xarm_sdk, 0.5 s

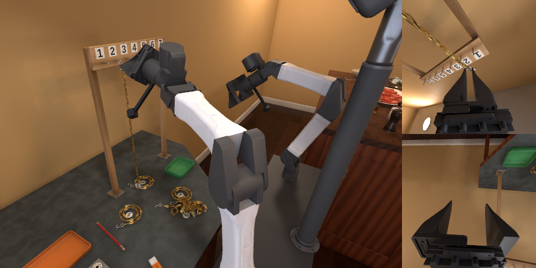R 372 -360 1105, 73 -16 -66, 17 98 -6, 75. L 563 96 1324, 95 -21 23, 6 84 54, 13. Camera 30 572 1497, 42 -76 -50, -86 -50 4
right.set_servo_cartesian([372.1, -360.2, 1104.8, -175.1, 48.3, 173.9])
right.set_gripper_position(850)
left.set_servo_cartesian([563.1, 95.9, 1324.3, 66.5, 54.3, 58.0])
left.set_gripper_position(145)

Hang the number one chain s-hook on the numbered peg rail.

right.set_servo_cartesian([372.0, -360.1, 1104.6, -175.2, 48.2, 174.0])
left.set_servo_cartesian([576.7, 98.6, 1321.0, 66.1, 54.2, 58.4])
left.set_gripper_position(115)
